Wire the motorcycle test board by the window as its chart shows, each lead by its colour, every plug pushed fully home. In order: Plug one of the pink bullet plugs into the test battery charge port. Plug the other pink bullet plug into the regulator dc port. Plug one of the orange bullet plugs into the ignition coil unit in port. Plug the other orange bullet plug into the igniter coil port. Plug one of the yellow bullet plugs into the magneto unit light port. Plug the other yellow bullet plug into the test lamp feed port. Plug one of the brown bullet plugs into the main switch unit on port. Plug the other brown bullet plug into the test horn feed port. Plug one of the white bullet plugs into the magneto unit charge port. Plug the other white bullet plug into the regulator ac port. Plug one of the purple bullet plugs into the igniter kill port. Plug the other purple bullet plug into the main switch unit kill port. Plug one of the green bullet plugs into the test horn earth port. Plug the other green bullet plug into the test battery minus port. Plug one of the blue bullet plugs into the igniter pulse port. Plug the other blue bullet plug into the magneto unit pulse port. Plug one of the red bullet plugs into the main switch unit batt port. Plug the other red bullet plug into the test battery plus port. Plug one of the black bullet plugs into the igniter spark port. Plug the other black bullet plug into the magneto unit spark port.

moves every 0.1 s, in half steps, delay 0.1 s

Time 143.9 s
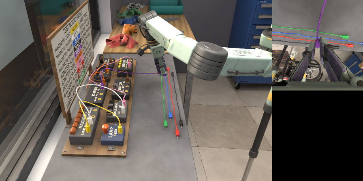C531 R531626503524596512486491599011e554575414

R514476443501512537500e559480432
R503482444502512534500
R494484443502512534500
R481486447502512534500
R470488452503512536500
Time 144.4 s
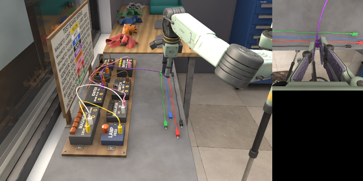C531 R534620488493599513501487599011e570571396

R462494460503512536500
R458498466502512534500
R452498471501512537500
R450500476503512536500
R450502481503512536500
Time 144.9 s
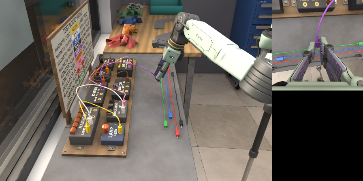C531 R522618477459590518518488598011e585577383

R447504484503510536500
R446504487503510536500
R445506490504512538500
R444508492504512538500
R443508495503512536500
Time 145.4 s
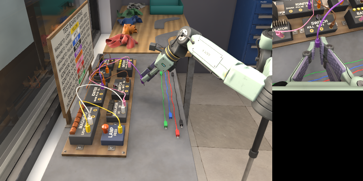C531 R508620473435571526532494595011e591589378

R436510500501510532500
R437514502501508528500
R460522503
R483526501502502505500
R496516502
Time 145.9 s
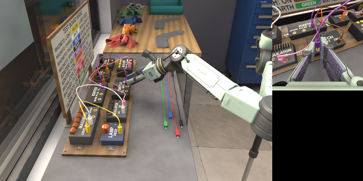C531 R494623473423555532539501592011e590601378

hold
hold
hold
R500504500
R500510500
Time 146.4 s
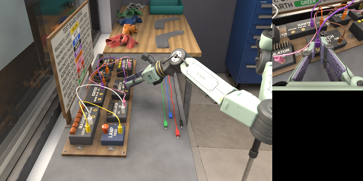C531 R494625473423555532539501592011e591602378

R500514500
R500516500
R500518500499500498500
R500524500
R498530501498500496500
